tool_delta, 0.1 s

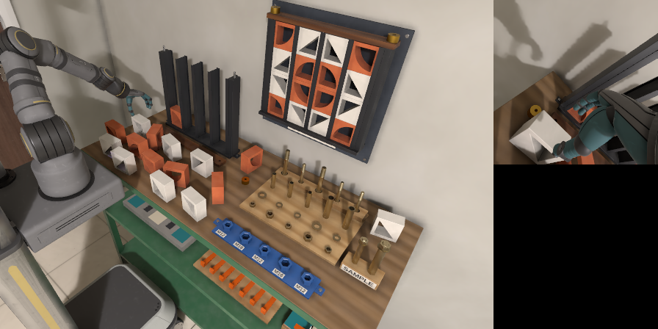R -413 688 1189, 11 99 5, 68 -11 72, 63, tips 13 2 104, 18 77 105, 4 77 105. Base. Camera 1599, 3 63 78, 100 -4 0

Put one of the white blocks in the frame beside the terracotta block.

R507493503500500501500t500500500i500500500m500500500 B500500500
